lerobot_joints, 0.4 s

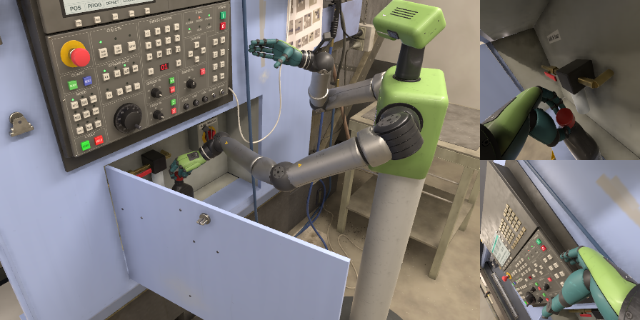R joints 61 17 -43 132 3 -69 115, 487 50 709, 44 90 -3, 82 -39 42, 96, tips 15 -12 123, 21 106 124, 4 106 125, -13 107 122, -28 104 102. L joints 56 7 -51 50 -10 -70 97, 792 159 239, 42 1 -91, -60 -75 -29, 31, tips 15 -21 124, 24 -69 125, 7 -65 125, -10 -43 56, -22 -42 51. Camera 99 1254 1069, 32 -80 -51, -93 -36 -1
{"right_j1.pos": 61.1, "right_j2.pos": 17.4, "right_j3.pos": -43.1, "right_j4.pos": 131.7, "right_j5.pos": 3.4, "right_j6.pos": -69.0, "right_j7.pos": 115.2, "right_grip.pos": 100, "right_thumb_x.pos": 14.9, "right_thumb_y.pos": -12.0, "right_thumb_z.pos": 123.1, "right_index_x.pos": 21.1, "right_index_y.pos": 105.6, "right_index_z.pos": 124.2, "right_middle_x.pos": 3.9, "right_middle_y.pos": 106.3, "right_middle_z.pos": 125.3, "right_ring_x.pos": -12.6, "right_ring_y.pos": 106.7, "right_ring_z.pos": 121.6, "right_little_x.pos": -28.2, "right_little_y.pos": 104.3, "right_little_z.pos": 102.2, "left_j1.pos": 56.3, "left_j2.pos": 6.6, "left_j3.pos": -50.9, "left_j4.pos": 50.5, "left_j5.pos": -10.4, "left_j6.pos": -69.6, "left_j7.pos": 96.6, "left_grip.pos": 32, "left_thumb_x.pos": 15.3, "left_thumb_y.pos": -21.2, "left_thumb_z.pos": 124.1, "left_index_x.pos": 24.3, "left_index_y.pos": -69.0, "left_index_z.pos": 125.1, "left_middle_x.pos": 6.8, "left_middle_y.pos": -65.2, "left_middle_z.pos": 124.6, "left_ring_x.pos": -10.1, "left_ring_y.pos": -43.3, "left_ring_z.pos": 55.9, "left_little_x.pos": -21.8, "left_little_y.pos": -41.5, "left_little_z.pos": 50.7}

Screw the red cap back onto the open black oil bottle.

{"right_j1.pos": 61.1, "right_j2.pos": 17.4, "right_j3.pos": -43.1, "right_j4.pos": 131.7, "right_j5.pos": 3.4, "right_j6.pos": -69.0, "right_j7.pos": 115.1, "right_grip.pos": 100, "right_thumb_x.pos": 14.9, "right_thumb_y.pos": -12.0, "right_thumb_z.pos": 123.1, "right_index_x.pos": 21.1, "right_index_y.pos": 105.6, "right_index_z.pos": 124.3, "right_middle_x.pos": 3.9, "right_middle_y.pos": 106.3, "right_middle_z.pos": 125.3, "right_ring_x.pos": -12.6, "right_ring_y.pos": 106.7, "right_ring_z.pos": 121.6, "right_little_x.pos": -28.2, "right_little_y.pos": 104.3, "right_little_z.pos": 102.2, "left_j1.pos": 58.5, "left_j2.pos": 5.6, "left_j3.pos": -47.3, "left_j4.pos": 46.1, "left_j5.pos": -3.6, "left_j6.pos": -68.8, "left_j7.pos": 91.0, "left_grip.pos": 16, "left_thumb_x.pos": 18.1, "left_thumb_y.pos": -47.4, "left_thumb_z.pos": 117.0, "left_index_x.pos": 22.0, "left_index_y.pos": -54.2, "left_index_z.pos": 120.6, "left_middle_x.pos": 6.4, "left_middle_y.pos": -56.3, "left_middle_z.pos": 120.9, "left_ring_x.pos": -10.2, "left_ring_y.pos": -43.5, "left_ring_z.pos": 55.7, "left_little_x.pos": -21.4, "left_little_y.pos": -41.5, "left_little_z.pos": 50.6}
